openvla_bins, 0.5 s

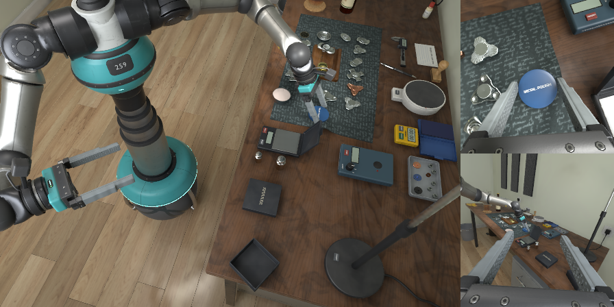R -222 20 648, 87 -37 32, 49 70 -52, 80. L 302 -140 1076, 45 66 60, -45 75 -48, 67. Camera 866, 0 -54 -84

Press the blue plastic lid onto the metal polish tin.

128 128 128 128 128 128 255 84 88 126 130 111 110 183
